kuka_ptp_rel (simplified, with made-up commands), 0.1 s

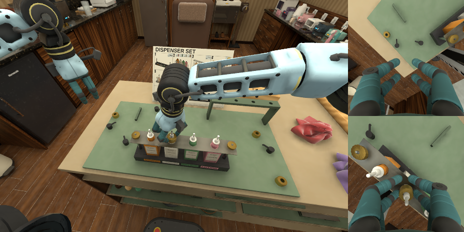R joints 116 9 -106 102 -74 68 -45, 397 65 162, 11 11 -99, 69 -73 0, 10, tips 18 -15 129, 19 12 128, -19 21 131, -19 -21 131. L joints 124 68 -106 101 -75 103 -98, 446 347 259, 0 0 -100, -65 -76 0, 23, tips 19 19 131, 19 -20 131, -19 -20 131, -19 20 131. Torso joints 700. Base. Camera 132 12 548, 66 9 -74, 13 -99 0

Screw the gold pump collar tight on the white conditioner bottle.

R: PTP_REL {A1 1.13, A2 -0.76, A3 -0.95, A4 -0.14, A5 0.51, A6 -0.02, A7 7.65}
R: GRIP(0.0)
